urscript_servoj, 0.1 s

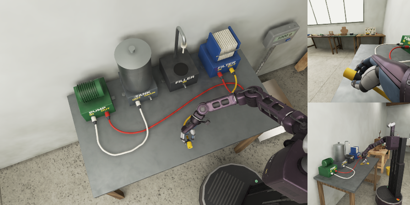R joints 55 32 -83 72 129 -39 -30, 480 6 89, -43 54 -72, 72 69 8, 17, tips 12 23 104, 21 56 105, 5 50 105, -8 34 49, -17 33 45. Torso joints 801. Base. Camera 407 413 1488, 24 -33 -91, -85 -52 -3
servoj([0.9517, 0.5630, -1.4466, 1.2519, 2.2563, -0.6786, -0.5190])
rq_move(201)
set_thumb([0.012, 0.023, 0.104])
set_index([0.021, 0.056, 0.105])
set_middle([0.005, 0.050, 0.105])
set_ring([-0.008, 0.034, 0.049])
set_little([-0.017, 0.033, 0.045])
set_torso([0.801])
set_base([0.000, 0.000, 0.0000])

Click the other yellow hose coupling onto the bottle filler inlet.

servoj([0.9512, 0.5587, -1.4463, 1.2479, 2.2555, -0.6783, -0.5196])
rq_move(247)
set_thumb([0.015, 0.042, 0.098])
set_index([0.019, 0.044, 0.102])
set_middle([0.004, 0.042, 0.101])
set_ring([-0.009, 0.034, 0.049])
set_little([-0.018, 0.034, 0.043])
